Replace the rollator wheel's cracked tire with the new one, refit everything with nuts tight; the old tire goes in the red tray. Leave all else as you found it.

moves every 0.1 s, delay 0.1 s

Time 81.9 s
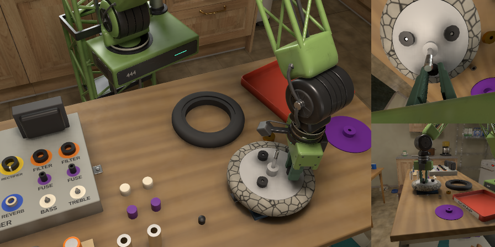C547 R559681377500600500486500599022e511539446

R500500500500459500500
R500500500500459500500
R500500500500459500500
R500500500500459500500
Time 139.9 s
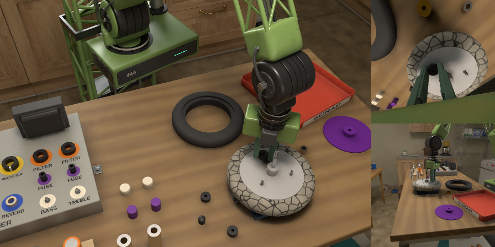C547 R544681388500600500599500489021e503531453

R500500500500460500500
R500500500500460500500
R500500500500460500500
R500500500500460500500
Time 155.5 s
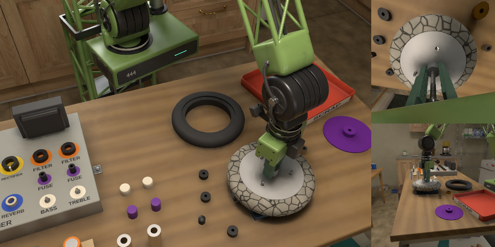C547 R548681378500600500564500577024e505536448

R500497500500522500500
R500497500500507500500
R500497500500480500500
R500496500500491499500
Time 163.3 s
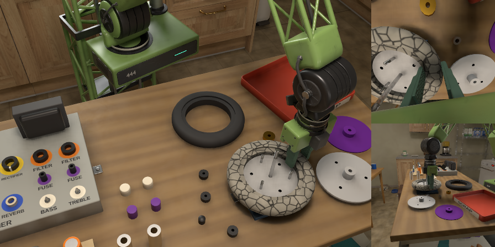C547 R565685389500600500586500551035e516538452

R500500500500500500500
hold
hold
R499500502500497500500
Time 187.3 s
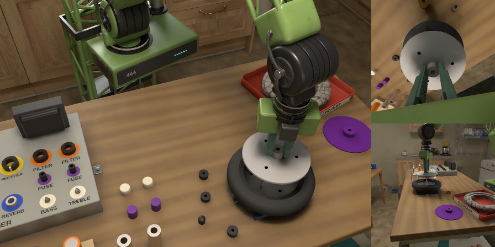C547 R548667378500600500600500491024e501530454

R499516500
R500514500
R500511500
R500507500
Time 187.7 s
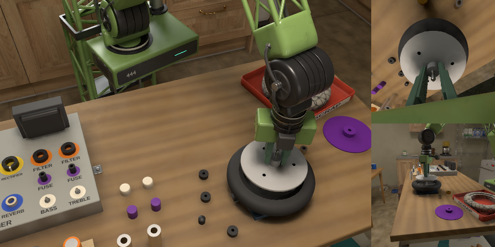C547 R548673379500600500600500491024e502532451

R500505500
R500502500
R500501500
hold
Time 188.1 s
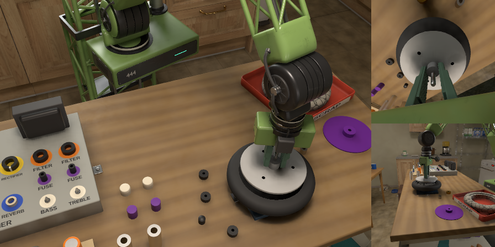C547 R548675378500600500600500491024e503533450

hold
hold
R500502500500496500500
R500505500500494500500
R500506500500502500500
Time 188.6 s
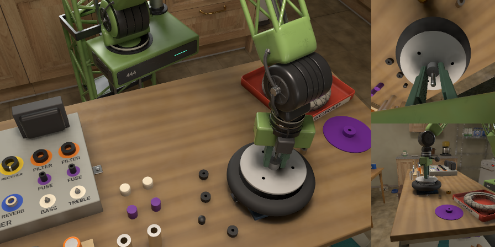C547 R548676378500600500600500495024e503534450

R500504500500510500500
R500503500500502500500
R500504501500492500500
R500506500500498500500
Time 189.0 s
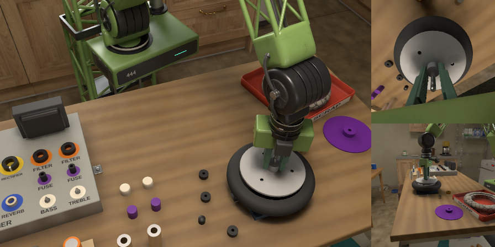C547 R548677378500600500600500492024e504534449

R500505500500508500500
R500503500500502500500
R500504500500492500500
R500504500500499500500
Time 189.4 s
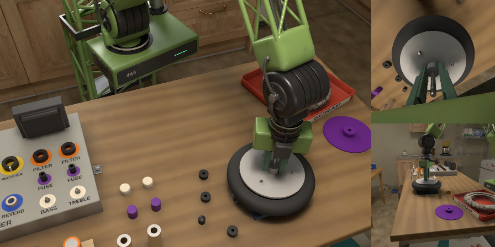C547 R548679378500600500600500492024e504535448

R500504500500508500500
R500505500501502500500
R500506500501493500500
R500506500500499500500
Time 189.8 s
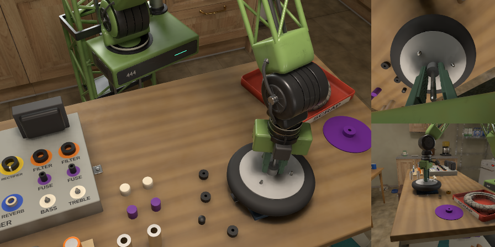C547 R548681378500600500600500492024e505536447

R500504500500508500500
R500504500500502500500
R500505500500492500500
R500505500500495500500
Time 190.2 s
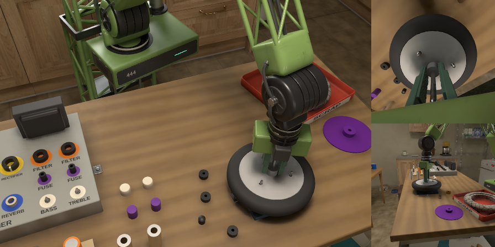C547 R548681378500600500600500492024e505536447

R500505500500502500500
R500505500500504500500
hold
hold
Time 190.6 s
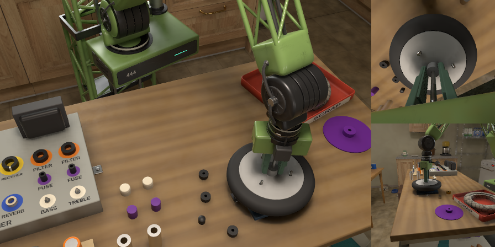C547 R548681379500600500600500492024e505536447

R500502500
R500501500500501500514
hold
R500500500
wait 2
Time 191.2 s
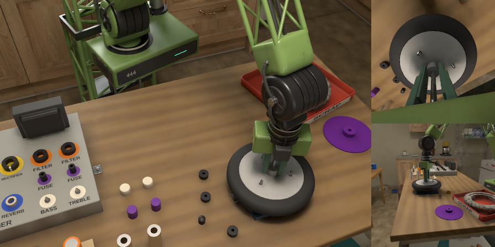C547 R548681379500600500600500492024e505536448

hold
hold
hold
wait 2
R500493500
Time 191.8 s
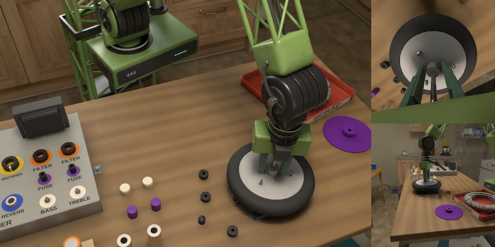C547 R548681379500600500600500491038e505536448

R500483500
R500470500
R500462500
R500460500
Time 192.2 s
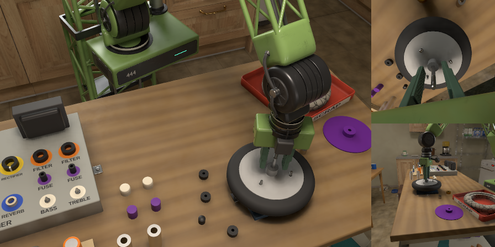C547 R548672378500600500600500491038e501531453

R497464500500499500493
R484478503500497500500
R469493507500493500500
R458509508500490500500
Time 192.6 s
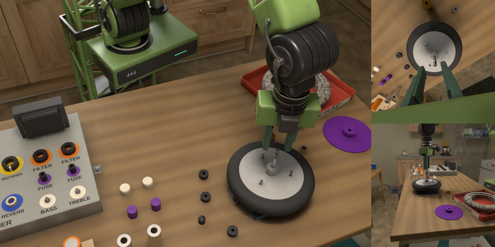C547 R543659379500600499600500495031e495525459

R452522509501488500500
R452529510501487500500
R455533509500487501500
R460536508500486501500
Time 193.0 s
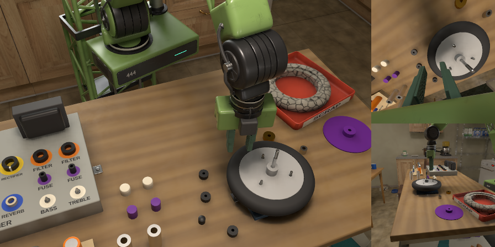C547 R523669383501600500599499513031e487525456

R467538507500486500500
R478532505500487500500
R489523502500488501500
R496514501500490501500
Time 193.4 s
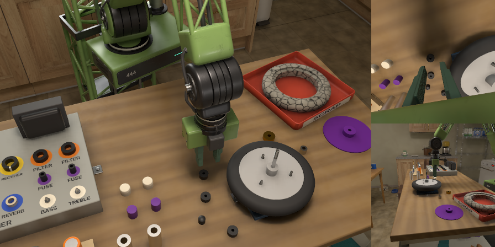C547 R511684386500600500594499533031e485528449

R499508500500493500500
hold
R500501500
R500500500
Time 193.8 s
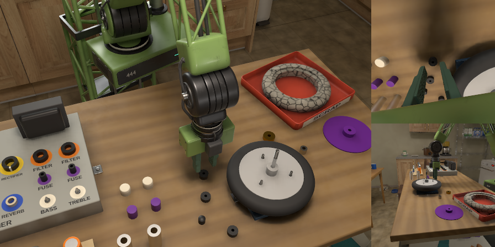C547 R510687386500600500591500541031e485529448

hold
hold
hold
R500509500
R499518500
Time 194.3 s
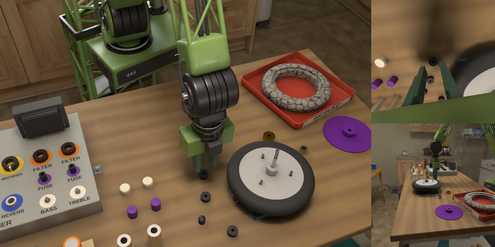C547 R510687386500600500591500541031e486530447

R500522500
R500519501
R500513500
R500507500
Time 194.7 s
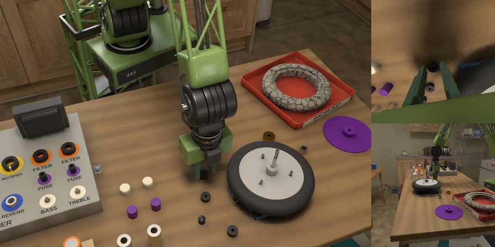C547 R510696386500600501591500541031e488534441

R500502500
hold
R500500500500500500469
hold
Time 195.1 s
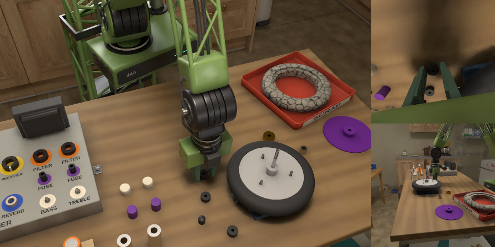C547 R510697386500600500591500541031e488534441

hold
hold
hold
hold
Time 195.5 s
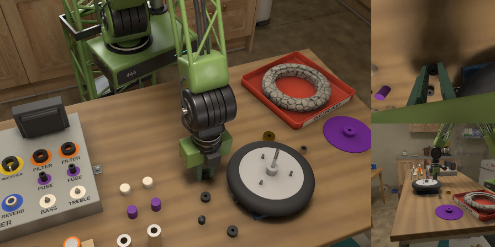C547 R510697386500600500591500541021e488534441

hold
hold
R500495500
R500490500500498500500
R501483500500490500500
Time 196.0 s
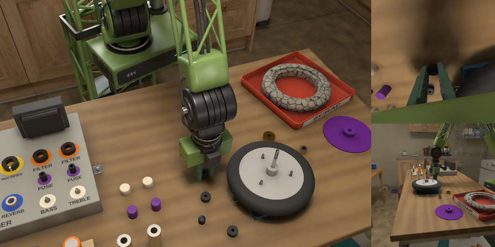C547 R510695386500600500591500542021e487533442

R502478500500480500500
R505474501500469500500
R509473501500463500500
R514474501500460500500
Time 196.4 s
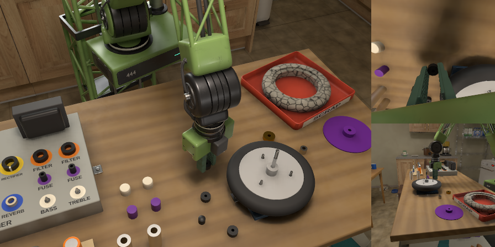C547 R513684386500600500566500575021e486528450

R518476501500459500500
R521479501500459500500
R524481502500460500500
R526485502500460500500
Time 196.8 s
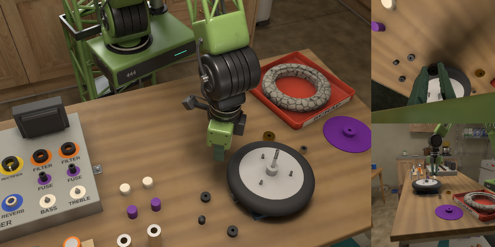C547 R521675387500600500510500599021e488525456

R528488502500460500500
R529492502500459500500
R529495502500459500500
R528499502500460499500
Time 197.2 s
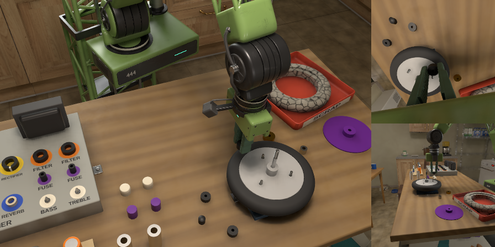C547 R534671388499600500451500587021e494525459

R525503502500460499500
R520506501500459500500
R515507501500459500500
R509507501500460500500
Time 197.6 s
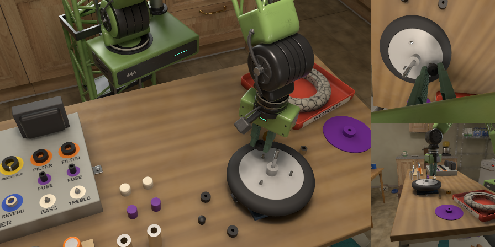C547 R543673388500600500410500543021e499528458

R505507501500460500500
R502506500500459499500
R501504500500461499500
R500502500500470500500
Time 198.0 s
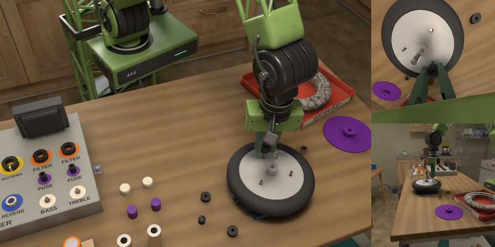C547 R544675389501600500401501484021e501529456

R500502500500480500500
R500502500500490500500
hold
hold
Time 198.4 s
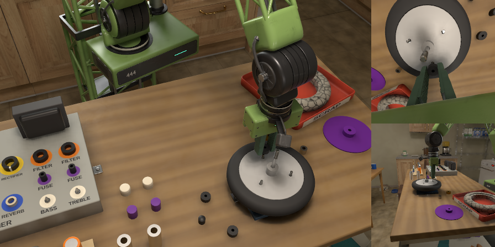C547 R544676389500600500406500466021e501529456

R500499500500500500500
hold
R500500500
hold
R500503500
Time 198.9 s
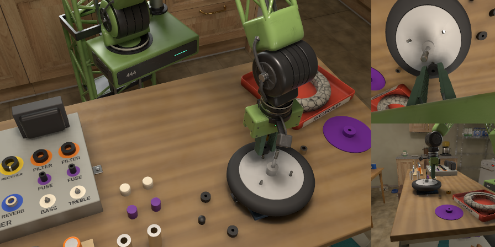C547 R544676389500600500406500466021e501529456

R500505500
R500506500
R499506501
R500507500
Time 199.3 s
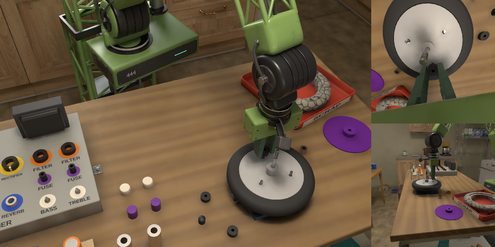C547 R544678389500600500406500466021e502530455

R500507500
R500508500
R500504500
R500502500
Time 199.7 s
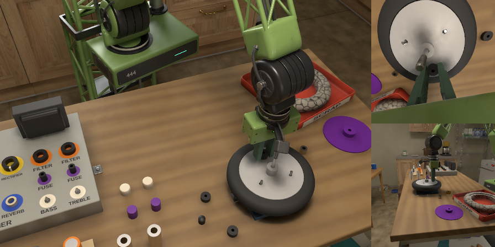C547 R544681389500600500406500466021e503531454

hold
hold
R500501500500517500500
R500501500500534500500
R500501500500541500500
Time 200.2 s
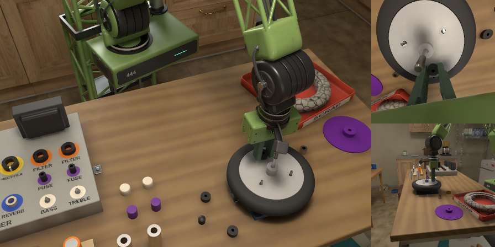C547 R544681389500600500402500482021e503531453

R500501500500542500500
R500501500500541500500
R500501500500540500500
R500501500500541500500
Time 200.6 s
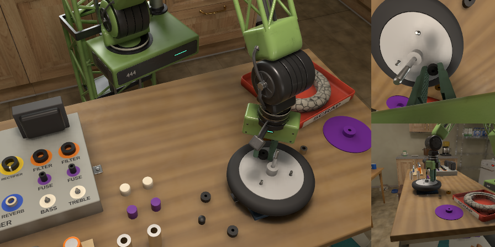C547 R544681389500600500409500542021e503531453

R500501500500541500500
R500501500500540500500
R500501500500540500500
R500501500500541500500
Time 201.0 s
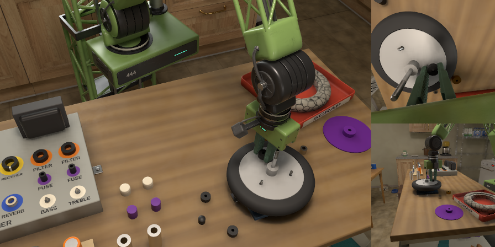C547 R544681389500600500449500586021e503531453

R500501500500541500500
R500501500500541500500
R500501500500541500500
R500501500500540500500
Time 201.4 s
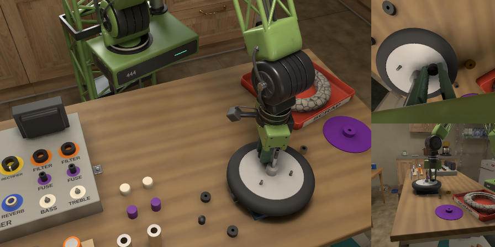C547 R544681389500600500507500600021e503531453

R500501500500540500500
R500501500500541500500
R500501500500541500500
R500501500500540500500
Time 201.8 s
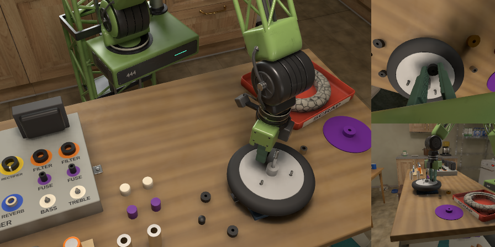C547 R544681389500600500563500578021e503531453

R500501500500540500500
R500501500500540500500
R500501500500540500500
R500501500500540500500
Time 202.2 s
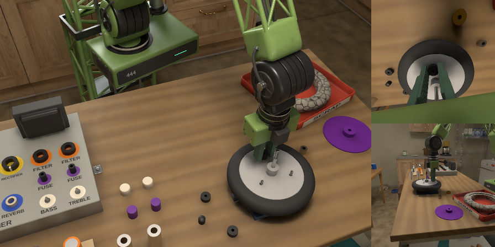C547 R544681389500600500596500529021e503531453

R500501500500541500500
R499501500500541500500
R499501500500540500500
R499501500500540501500
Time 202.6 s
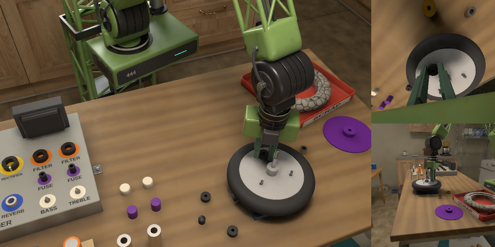C547 R544681389500600500595499469021e503531453

R500501500500540501500
R500501500500540500500
R500501500500540500500
R500501500500540500500
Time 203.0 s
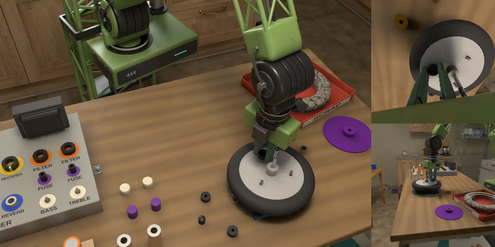C547 R544681389500600500561500420021e503531453

R500501500500535500510
R500501500500520500509
hold
R500500500500501500500
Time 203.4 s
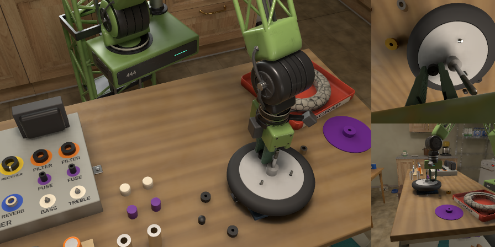C547 R544681389500600500524500403030e503531453

R500500500500495500500
R500500500500479500500
R500500500500465500500
R500500500500460500500
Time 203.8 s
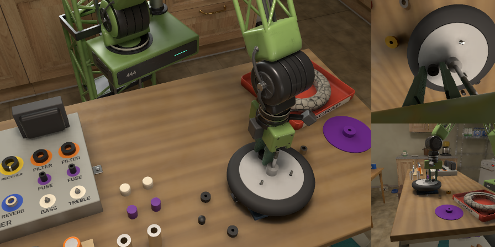C547 R544681389500600500544500410030e503531453

R500500500500459500500
R500500500500460500500
R500500500500460500500
R500500500500460500500
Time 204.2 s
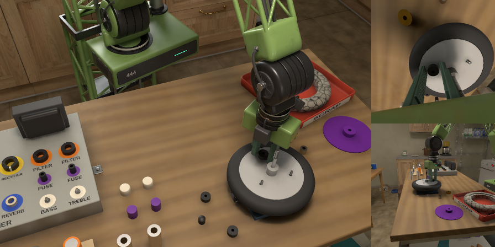C547 R544681389500600500587500451030e503531453

R500500500500460500500
R500500500500460500500
R500500500500460500500
R500500500500460501500
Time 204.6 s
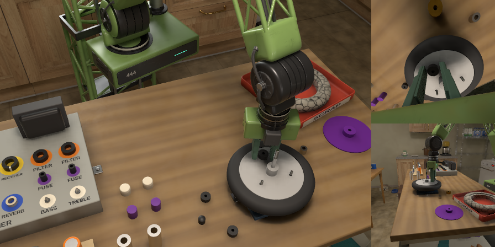C547 R544681389500600500600500510030e503531453

R500500500500460501500
R500500500500460500500
R500500500500460500500
R500500500500460500500
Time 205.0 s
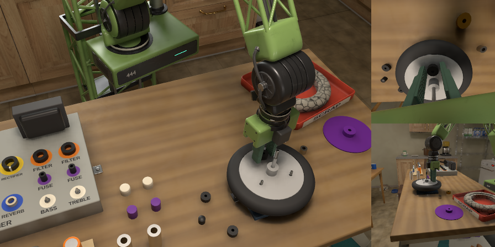C547 R544681389500600500576500565030e503531453

R500500500500460500500
R500500500500460500500
R500500500500460500500
R500500500500460500500
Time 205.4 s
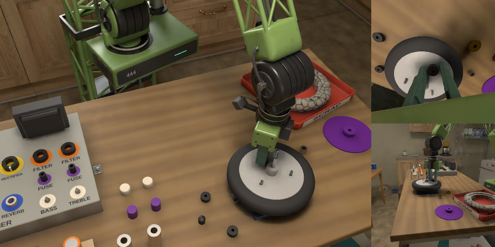C547 R544681389500600500526500597030e503531453

R500500500500461500500
R500500500500461500500
R500500500500460500500
R500500500500460500500
